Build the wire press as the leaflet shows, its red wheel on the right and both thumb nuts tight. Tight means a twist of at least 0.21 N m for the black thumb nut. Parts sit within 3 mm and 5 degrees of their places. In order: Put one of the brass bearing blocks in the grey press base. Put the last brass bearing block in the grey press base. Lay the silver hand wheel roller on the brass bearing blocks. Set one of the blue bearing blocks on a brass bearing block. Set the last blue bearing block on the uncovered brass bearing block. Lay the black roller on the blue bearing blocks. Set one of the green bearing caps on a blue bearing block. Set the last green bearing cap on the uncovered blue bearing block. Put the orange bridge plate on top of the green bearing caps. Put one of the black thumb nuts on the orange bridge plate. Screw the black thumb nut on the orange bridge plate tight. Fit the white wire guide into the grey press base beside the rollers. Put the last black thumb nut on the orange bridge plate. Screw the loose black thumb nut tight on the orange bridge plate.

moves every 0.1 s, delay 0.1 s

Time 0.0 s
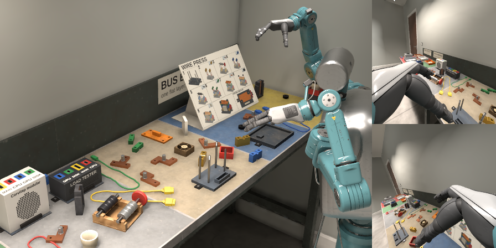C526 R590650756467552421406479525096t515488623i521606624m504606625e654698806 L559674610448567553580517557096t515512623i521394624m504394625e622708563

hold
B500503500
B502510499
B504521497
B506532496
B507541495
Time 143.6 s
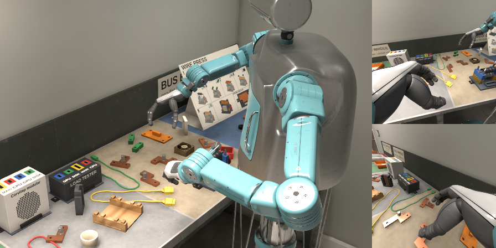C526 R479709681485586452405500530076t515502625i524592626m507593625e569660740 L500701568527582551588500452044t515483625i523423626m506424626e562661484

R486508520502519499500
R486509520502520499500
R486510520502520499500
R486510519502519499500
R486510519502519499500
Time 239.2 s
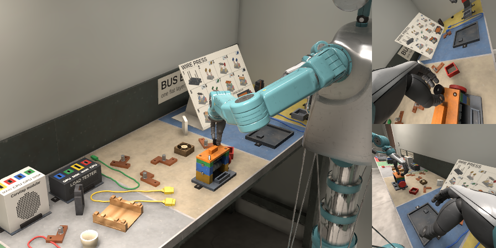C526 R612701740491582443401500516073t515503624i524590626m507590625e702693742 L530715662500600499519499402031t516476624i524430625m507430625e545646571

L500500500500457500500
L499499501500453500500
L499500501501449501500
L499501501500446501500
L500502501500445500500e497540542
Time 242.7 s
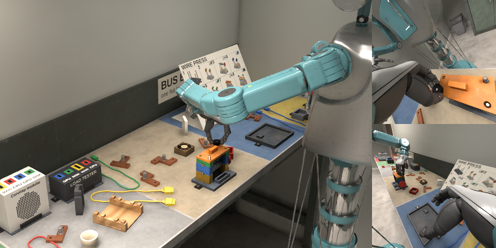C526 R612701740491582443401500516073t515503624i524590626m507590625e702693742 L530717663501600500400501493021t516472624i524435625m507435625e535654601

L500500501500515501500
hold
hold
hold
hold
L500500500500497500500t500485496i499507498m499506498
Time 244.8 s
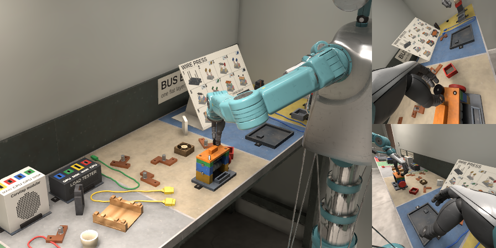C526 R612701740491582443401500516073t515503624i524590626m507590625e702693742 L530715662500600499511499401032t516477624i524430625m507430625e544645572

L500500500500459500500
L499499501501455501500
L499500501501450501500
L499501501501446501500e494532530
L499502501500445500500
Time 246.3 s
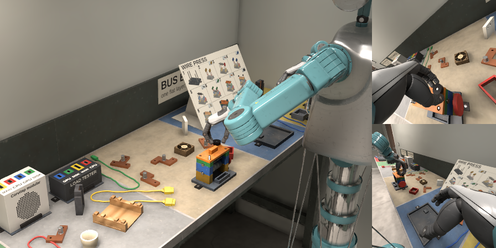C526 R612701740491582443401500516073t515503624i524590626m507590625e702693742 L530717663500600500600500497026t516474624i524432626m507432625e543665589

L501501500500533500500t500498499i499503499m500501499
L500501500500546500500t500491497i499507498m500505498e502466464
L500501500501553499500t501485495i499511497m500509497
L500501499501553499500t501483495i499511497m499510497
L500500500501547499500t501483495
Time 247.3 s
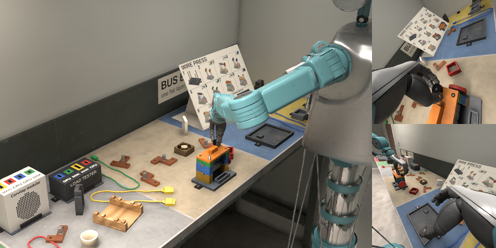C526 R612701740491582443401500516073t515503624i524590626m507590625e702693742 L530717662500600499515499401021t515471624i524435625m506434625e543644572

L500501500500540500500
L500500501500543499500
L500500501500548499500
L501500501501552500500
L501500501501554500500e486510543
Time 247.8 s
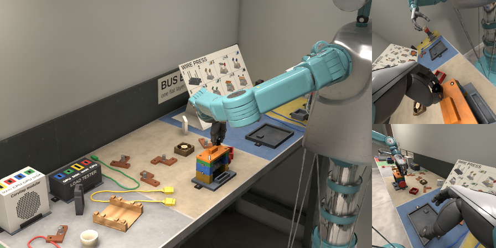C526 R612701740491582443401500516073t515503624i524590626m507590625e702693742 L529717663500600499445500416021t516471624i524435625m506435625e539648582

L501500501500554500500
L501500501499554501500
L501501501499554501500e491500549
L501500501499541500500
L501500501499521500500
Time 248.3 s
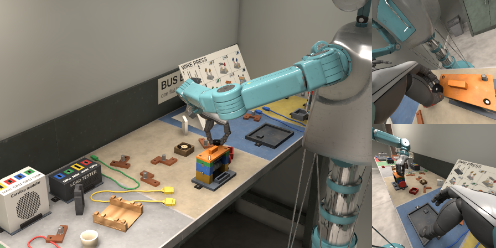C526 R612701740491582443401500516073t515503624i524590626m507590625e702693742 L530717663500600500400500496021t516472624i524435625m506435624e533651605

hold
L501500500500501501500t499482495m500506498
hold
hold
L501500500500497500500t499487496i498506498m500505498
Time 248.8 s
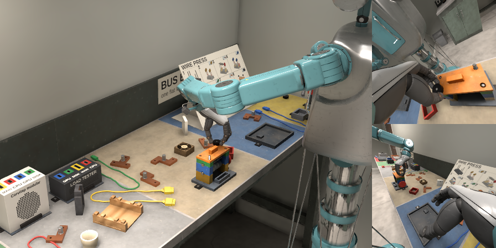C526 R612701740491582443401500516073t515503624i524590626m507590625e702693742 L530717663501600500401501515021t516472624i524435625m506435625e533651609

L501500500500493500500t500496499i500502499m500501499
L501499500500488501500t501501500i500499500m500499500
L501498500500481501500t501501500i500498500m500499500
L500497500500467500500t501501500i500498500m500498500e503496472
L499497499500453500500t501501500i500497500m500497500
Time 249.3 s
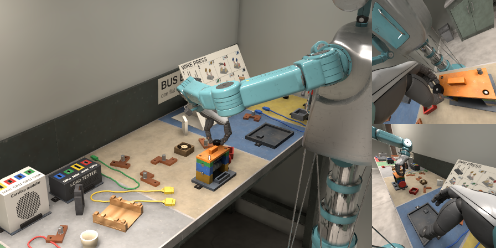C526 R612701740491582443401500516073t515503624i524590626m507590625e702693742 L530717663500600500400500499025t516475624i524434625m506434625e533651605

L500498498500447500500t501502500
L500498499500445500500
L500498499500445500500t500501500i500499500m500499500e514486455
L500498499500446500500t499500500m500499500
L500499499501452501500t499500500
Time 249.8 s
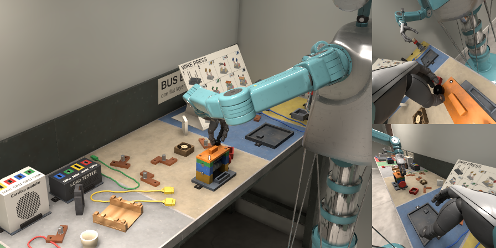C526 R612701740491582443401500516073t515503624i524590626m507590625e702693742 L530716663500600499439499421030t516477624i524431625m506431625e538647583

L501499500501459501500i499499500m501499500
L502500500501463500500
L502500500501464500500
L501500500501465499500
L500499500500464500500
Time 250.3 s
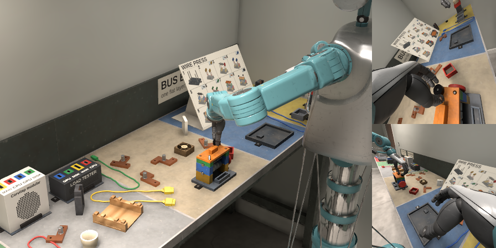C526 R613701740491582443401500516073t515503624i524590626m507590625e702693742 L530716662500600499509499400031t515476624i524430625m507430625e543642572

L500500500500461500500
L500499501501457500500
L499500501501452500500
L499501501500448501500
L499502501500446501500
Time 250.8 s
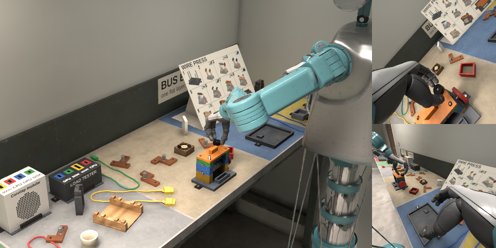C526 R613701740491582443401500516073t515503624i524590626m507590625e702693742 L530715662501600500573499432031t515476624i523430625m507430625e543649574

L500502501500445501500e493535545
L501502500499457500500
L500500501499478500500
L500500500499493500500
hold
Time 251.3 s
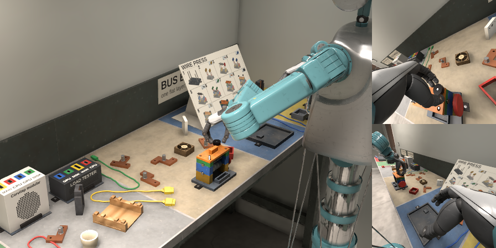C526 R612701740491582443401500516073t515503624i524590626m507590625e702693742 L530716663500600501600500502031t515476624i523430625m507430625e541662591

hold
hold
hold
L500503500500505500500t500495500i500504500m500504500
L500504500500510500500
L500503499500514500500t500495500i500504500m500504500
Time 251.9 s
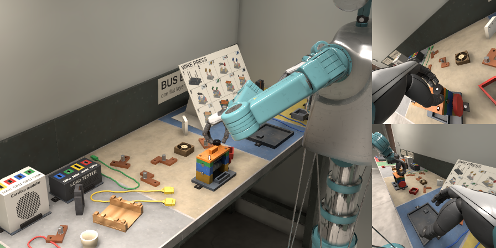C526 R612701740491582443401500516073t515503624i524590626m507590625e702693742 L530717663500600500600500499028t515474624i524431625m507432625e541663591

L500502499500520500500t500496500i500499500m500499500
L500501500500533499500t500496499i500501500m500501500
L500501500500546499500t500489497i499505499m499505499
L500501500501552500500t501483495i499510498m499509497
L500501500501553500500t501482494i499510497m500509496
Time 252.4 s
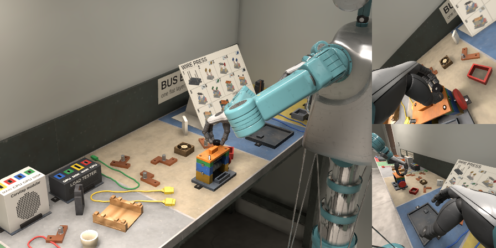C526 R612701740491582443401500516073t515503624i524590626m507590625e702693742 L530717662500600499584499445023t516471624i523433625m506433625e542654579

L500500500500547499500t501482494i499510497m500510496e502475484
L500500500500541499500m500509497
L500500500501537500500m500510497
L500500500501535500500
L500500501500534500500
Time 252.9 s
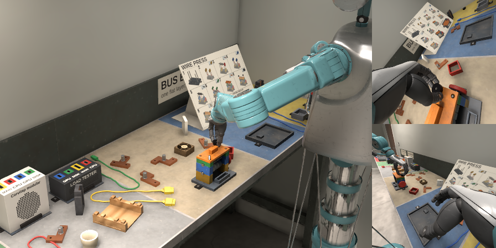C526 R612701740491582443401500516073t515503624i524590626m507590625e702693742 L530717662500600500522500402021t516470624i524434625m506433625e543643572

L500500501500534500500
L500500501500537500500
L500500501500541500500e489505521
L501500501501545500500
L501500501501550500500
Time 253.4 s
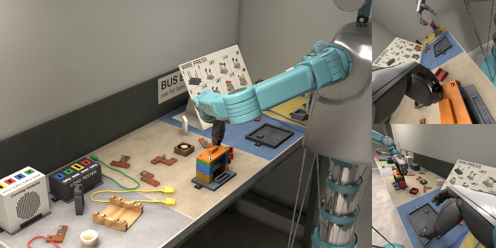C526 R612701740491582443401500516073t515503624i524590626m507590625e702693742 L529717662500600499457499410021t516470624i524434625m506434625e540644578

L501500501500553500500
L501500501499555500500
L501500501499555500500e488505550
L502500501500555500500
L502500501500546500500
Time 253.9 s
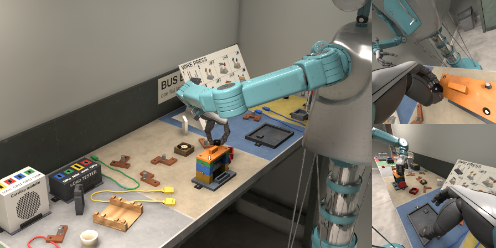C526 R612701740491582443401500516073t515503624i524590626m507590625e702693742 L529717663500600500402500482021t516471624i524434625m506434625e533649599

L501500501499527500500
Lt499481494i499508498m500507497
L501500500
hold
Lt500484495i499507498m500506498
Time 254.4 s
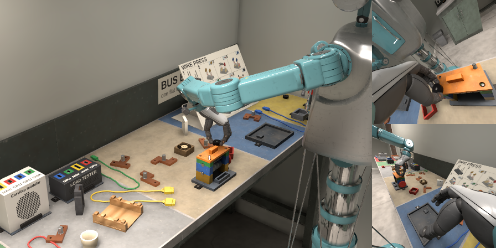C526 R612701740491582443401500516073t515503624i524590626m507590625e702693742 L529717663501600500401501515022t516471624i524435625m506434625e532650610

L502500500500498501500t500493498i499503499m500503499
L501500500500494501500t500501500i500499500m499500500
L501499500500489500500m500499500
L501498500500483500500t501501500i500498500m500498500
L500498500500470500500t501501500i500497500m500497500e502496475
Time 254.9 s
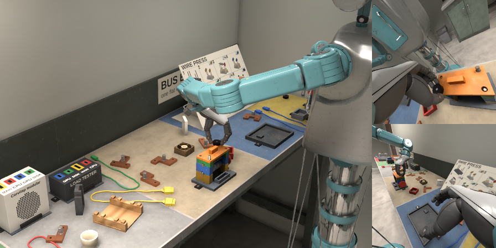C526 R612701740491582443401500516073t515503624i524590626m507590625e702693742 L530717663500600500400500504025t515474624i524433625m506434625e532650608

L500498499500456500500t501501500m500498500
L500497498500447500500i500499500
L500497498500445500500
L500498499500445500500e514487455
L500499499500446500500t500501500m500499500
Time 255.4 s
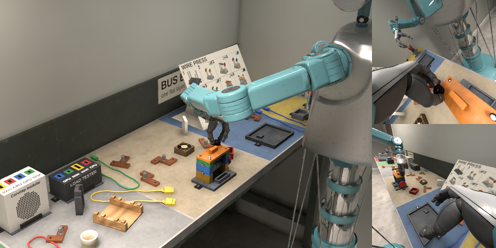C526 R612701740491582443401500516073t515503624i524590626m507590625e702693742 L530716663500600499429500430029t516475624i524431625m506431625e536647589

L500498499501451500500t499501500i500499500
L501499499501459500500
L501500500500464500500t500501500
L501500500500465500500m500499500
L501500500501465500500
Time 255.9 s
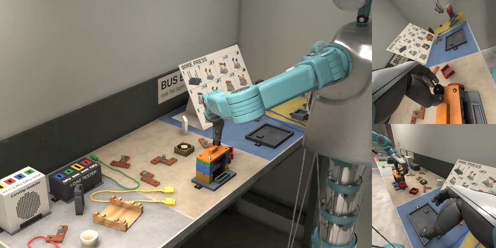C526 R612701740491582443401500516073t515503624i524590626m507590625e702693742 L530716662500600499499499400031t515476624i524430625m506430625e541642574

L501500500501466500500
L501500500500463500500
L500500501500459500500
L499499501501454501500
L499500501501450501500
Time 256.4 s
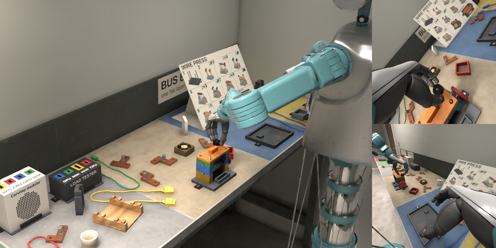C526 R612701740491582443401500516073t515503624i524590626m507590625e702693742 L530716662501600499561499421031t515476624i524430625m506429625e543644572

L499501501500447500500
L500502501500445500500e490532543
L500502500499450500500
L500501500499469501500
L500501500499488500500
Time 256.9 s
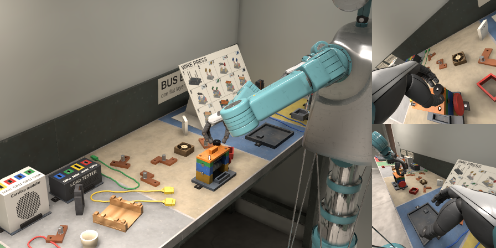C526 R612701740491582443401500516073t515503624i524590626m507590625e702693742 L530716663500600501600500498031t515476624i524430625m506429625e540659589

hold
hold
hold
hold
L500502500500504500500t500497500i500502500m500502500
L500504499500509500500t500495500i500504500m500504500
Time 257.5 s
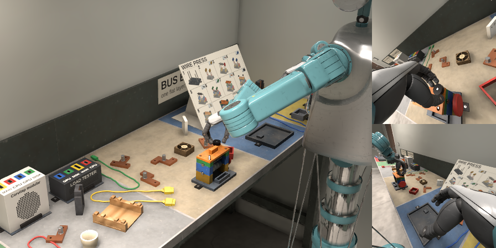C526 R612701740491582443401500516073t515503624i524590626m507590625e702693742 L530716663500600500600500502031t515476624i524430625m506429625e540661592

L500504499500514500500
L500501500500520500500t500496500i500499500m500504500
L500500500500533500500t500501500m500504500
L500500500500546500500t500497499i499502500m500501500
L501501500500553500500t500490497i499506499m500503498
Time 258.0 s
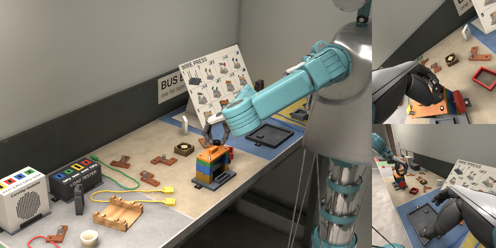C526 R612701740491582443401500516073t515503624i524590626m507590625e702693742 L530717662500600500593500462025t515473625i524431625m506434625e541656584

L501501500501553499500t500488497i499507499m500504498
L501500500501547499500t501487497m500505498e503475484
L501500500501541499500t501487496i499508498m500507498
L501500501500537500500t502485496i499509498m500508498
L500500501500535500500t502484495m500509497
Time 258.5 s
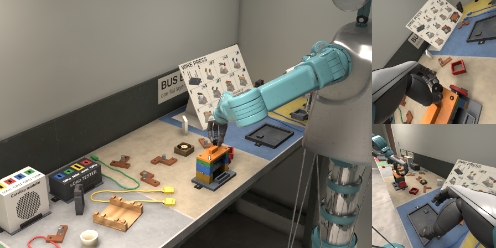C526 R612701740491582443401500516073t515503624i524590626m507590625e702693742 L530718662500600499534499406022t515470624i524433625m506433625e543643572

L500500501500533500500
L500500501500533500500t502483495
L501500501500536500500
L501500501500541499500
L501500501500545499500
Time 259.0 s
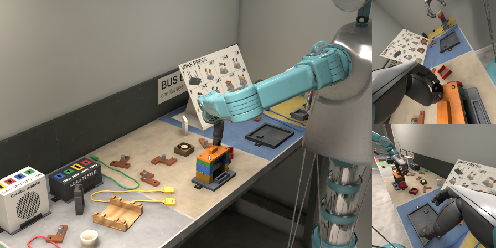C526 R612701740491582443401500516073t515503624i524590626m507590625e702693742 L529718662500600499473499404021t515470624i524433625m506434625e540642576

L501500501501549500500e486509534
L502500501501552500500
L502500501500554500500
L502500501499555500500
L502500501499555500500e492503548
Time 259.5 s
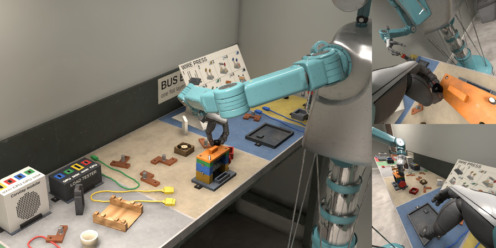C526 R612701740491582443401500516073t515503624i524590626m507590625e702693742 L529718663500600501408500461022t515471624i524434625m506434624e534647594

L502500501499548500500
L502500500499529500500
hold
L501500499500502501500
hold
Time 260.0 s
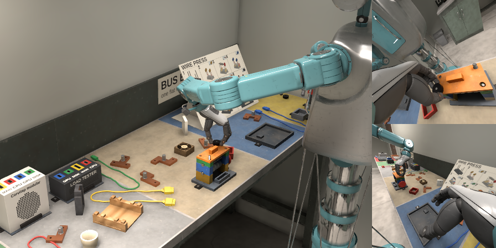C526 R612701740491582443401500516073t515503624i524590626m507590625e702693742 L529718663501600500401501514022t516471624i524434625m506435624e532648610

L501500500500500500500
hold
hold
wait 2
L501500500499497501500t500491498i499504499m500503499
L501500500499494501500t499500500i500501500m500501500
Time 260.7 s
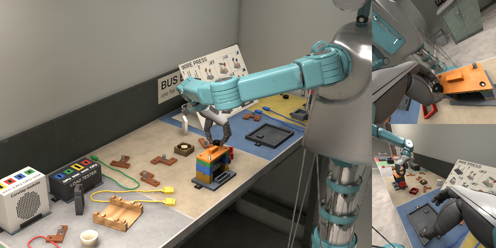C526 R612701740491582443401500516073t515503624i524590626m507590625e702693742 L529718663501600500401501514022t516471624i524434625m506435624e532648610

L501499499500488501500t500501500i500499500m500499500
L501497499500481500500t500501500i500498500m500498500
L500497499500467500500t501501500i500497500m500497500
L500498499500454500500t501501500i500497500m500497500
L500498499500447500500t501501500m500499500e509492454
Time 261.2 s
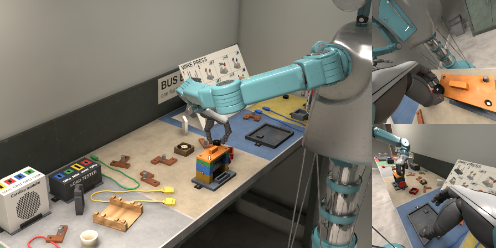C526 R612701740491582443401500516073t515503624i524590626m507590625e702693742 L530717663500600500403500476028t515475625i524431625m506432625e532648603

L500498499500445500500t501501499
L500498499500444500500
L500498499500446500500t500501500m500499500
L500498499501453500500
L500499499501461500500t499501500
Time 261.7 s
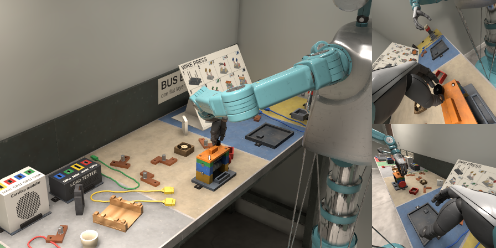C526 R612701740491582443401500516073t515503624i524590626m507590625e702693742 L530716663500600499464499407030t516476624i524430625m506431625e538643580

L502501499500465500500m500499500
L503501500500466500500t503501500
L502500500501466500500
L500499500501466500500
L500500500500463500500
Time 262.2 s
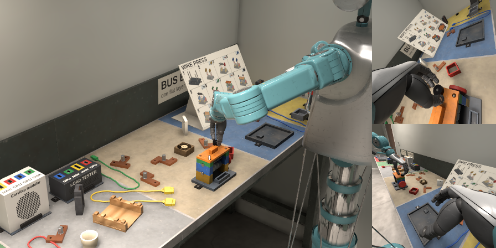C526 R613701740491582443401500516073t515503624i524590626m507590625e702693742 L530716662500600500525500403031t515477624i524430625m506430625e543641572

L500500501500458500500
L499499501500454500500
L499500501500450501500
L499501501500446501500
L500502501500445501500
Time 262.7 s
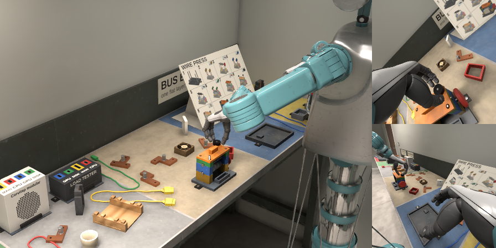C526 R612701740491582443401500516073t515503624i524590626m507590625e702693742 L530716662500600500586500450031t515477624i524430625m506430625e542649577

L500502500500451500500
L501502500500471500500
hold
hold
L500500500499500500500
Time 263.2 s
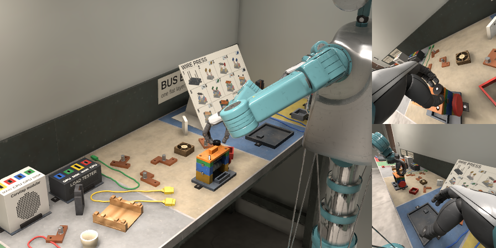C526 R612701740491582443401500516073t515503624i524590626m507590625e702693742 L530716663500600501600500503031t515477624i524430625m506430625e540661591

hold
L500501500500501500500t500497500i499504500m500503500
L500503500500505500500t500496500i499505500m500504500
L500504499500510500500i500505500
L500503499500515500500t500497501i500499500m500499501
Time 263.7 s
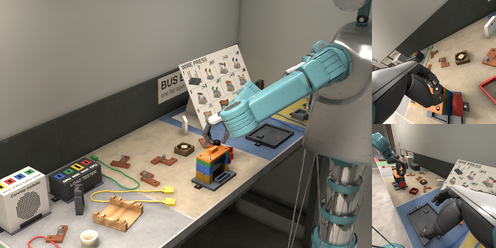C526 R612701740491582443401500516073t515503624i524590626m507590625e702693742 L530717663500600500600500498026t515474624i524433626m506432625e540661591

L501502500500523500500t500497501
L500501500500536500500t500497499i499504499m500502499
L500500500500548499500t501491497i499510498m500507498
L500500499500553499500t501485495i499512497m500510496
L500500499501552499500t501483495i499512497m500509497
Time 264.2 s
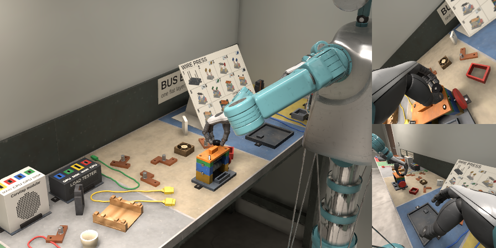C526 R612701740491582443401500516073t515503624i524590626m507590625e702693742 L530718662500600499582499442023t516471624i524433625m506433625e542653579

L501499500501546500500e502476486
L501499500501540500500i498512497m500509497
L500499500500536499500t501483495
L500499500500534499500
L500500500500533500500
